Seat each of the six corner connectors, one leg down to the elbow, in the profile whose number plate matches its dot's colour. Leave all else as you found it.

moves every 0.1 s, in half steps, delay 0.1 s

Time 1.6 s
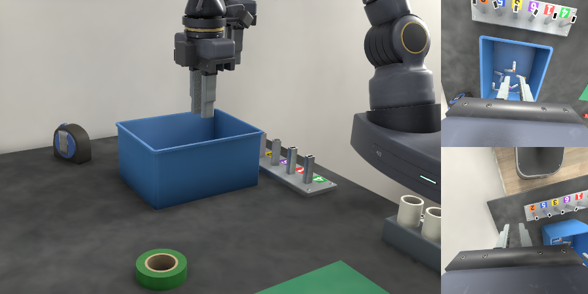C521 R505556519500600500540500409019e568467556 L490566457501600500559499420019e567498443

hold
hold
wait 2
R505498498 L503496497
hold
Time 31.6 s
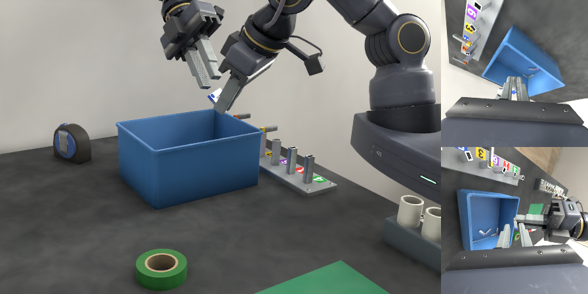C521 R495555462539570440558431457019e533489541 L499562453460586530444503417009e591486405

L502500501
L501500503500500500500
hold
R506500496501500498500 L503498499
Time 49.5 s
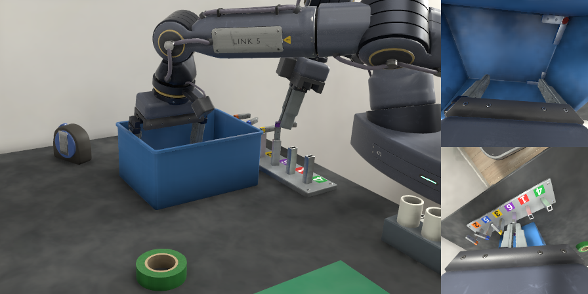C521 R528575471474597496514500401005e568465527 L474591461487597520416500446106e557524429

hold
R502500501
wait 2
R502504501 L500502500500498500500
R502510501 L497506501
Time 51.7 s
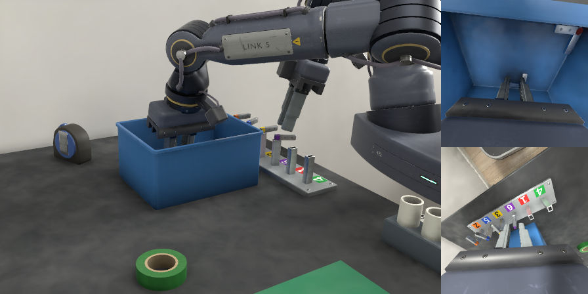C521 R528572471474596497514500401019e569465529 L479593461487597520416500445019e559522424

R500476500 L487494479488500493500
L489498480490500494500
R503498499 L494500489493500497500
hold
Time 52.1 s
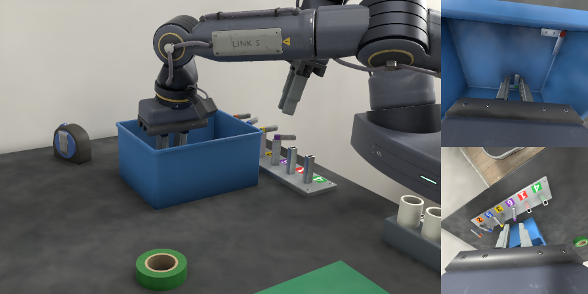C521 R528567471474597497514500401019e570464531 L476592457493599512416501445019e556526432

L503496499
hold
hold
hold
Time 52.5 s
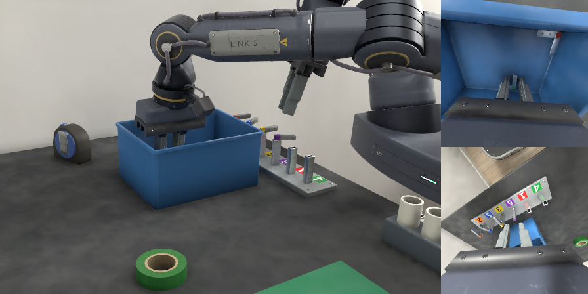C521 R528567471474597497514500401019e570464531 L476592457492599511416500445019e556526431

L503504499
L503508499
L503510499
L503508499
L503506499
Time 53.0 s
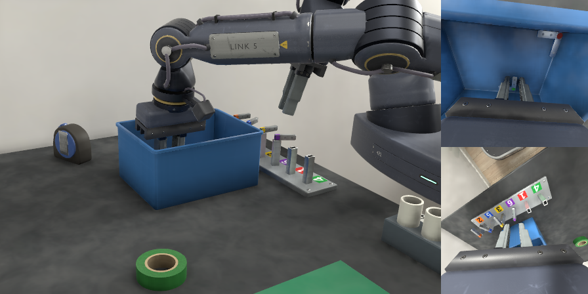C521 R528567471474597497514500401019e570464531 L476594457492599511416500445019e556526431

hold
hold
L502498501500500500481
hold
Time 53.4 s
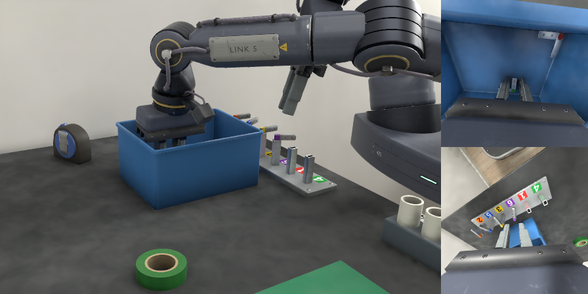C521 R528567471474597497514500401019e570464531 L476595457492599511416500445019e556527431

hold
hold
hold
hold
R502498501498498499500 L504496500
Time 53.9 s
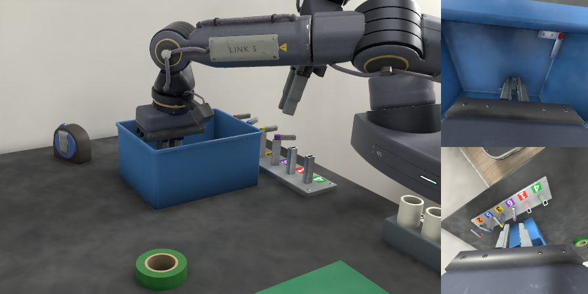C521 R528567471474597497514500401019e570464531 L476594457492599511416500445009e556527431

R496496498496496498500 L507484499
R488494497491494496500 L510468498
R476490490483488493500 L519448497506500502500
R464486487476484490500 L525436497512498507500
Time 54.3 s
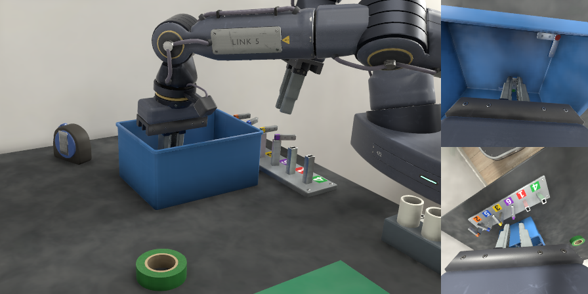C521 R526567471477597491517495402019e569464533 L477590457492599512416500445009e557524430

R456482486472480488500 L529438493520496515500
R456482486470478488500 L533452494527496518500
R454480485469478487500 L535458493530496521500
R452478484469478487500 L537460494532496522500
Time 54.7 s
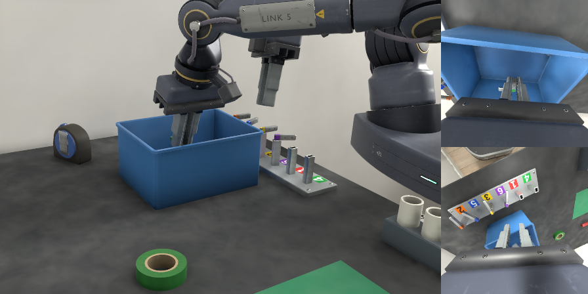C521 R516563467490594467531471409019e561468542 L484578455479593528418499443009e569510410

R454478485469478487500 L537460494534496523500e563486407
R454478485468478489500 L537460494534496523500
R453478487468478489500 L535460493534496523500
R455478488468478489500 L535460493534496523500
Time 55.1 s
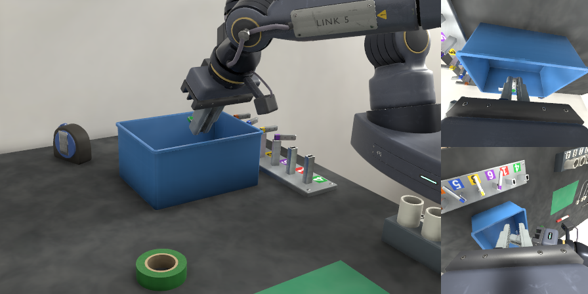C521 R506559464506584446540449424019e551474547 L491570454463579548420499440009e582507393

R459480489470478488500 L534462492532496522500
R463480489474480489500 L531464493528496520500
R473484493480486492500 L524472495522498516500
R484490498485492494500 L517482496515498511500
